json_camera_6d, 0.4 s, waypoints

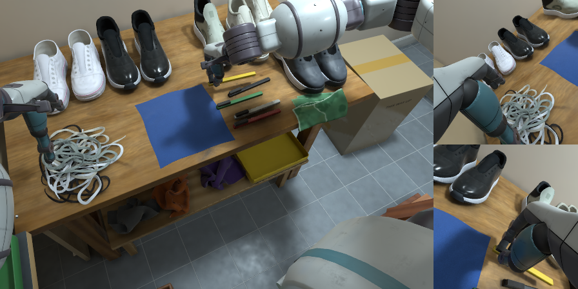R -5 -215 958, -3 52 85, -35 -80 48, 6, tips 22 44 153, 30 71 154, 6 71 155. L -369 -35 657, -2 57 82, 20 81 -55, 119, tips 22 14 152, 30 -130 154, 6 -130 154. Base. Camera 1495, 1 -56 -83
{"right": {"position": [-0.005, -0.215, 0.958], "rotation": [-0.935, 0.288, -0.209, -0.354, -0.805, 0.476], "gripper": 0.006, "thumb": [0.022, 0.044, 0.153], "index": [0.030, 0.071, 0.154], "middle": [0.006, 0.071, 0.155]}, "left": {"position": [-0.369, -0.035, 0.657], "rotation": [0.979, -0.155, 0.131, 0.201, 0.810, -0.551], "gripper": 0.119, "thumb": [0.022, 0.014, 0.152], "index": [0.030, -0.130, 0.154], "middle": [0.006, -0.130, 0.154]}, "base": [0.000, 0.000, 0.000]}

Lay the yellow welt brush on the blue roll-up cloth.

{"right": {"position": [-0.098, -0.116, 0.889], "rotation": [-0.915, 0.328, -0.235, -0.402, -0.789, 0.464], "gripper": 0.000, "thumb": [0.023, 0.057, 0.149], "index": [0.030, 0.063, 0.152], "middle": [0.006, 0.066, 0.152]}, "left": {"position": [-0.369, -0.035, 0.657], "rotation": [0.979, -0.155, 0.131, 0.201, 0.810, -0.551], "gripper": 0.119, "thumb": [0.022, 0.014, 0.152], "index": [0.030, -0.130, 0.154], "middle": [0.006, -0.130, 0.154]}, "base": [0.000, 0.000, 0.000]}
